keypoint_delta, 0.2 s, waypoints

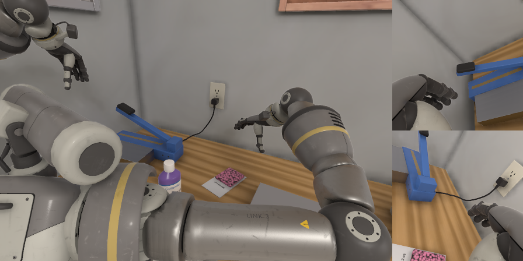R 171 314 586, -20 98 2, -36 -9 93, 81, tips 13 -32 89, 18 110 90, 3 111 91, -11 111 88, -26 105 71. L -334 134 586, 0 100 0, 2 0 -100, 81, tips 13 10 103, 18 -89 104, 3 -89 105, -11 -90 102, -24 -88 86. Camera 1331, 1 43 90, 100 -2 0

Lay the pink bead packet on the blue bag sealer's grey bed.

R492542524514501500499503493t500500500i500501500m500500500r500500500l500501499 L500500500500501500499501500
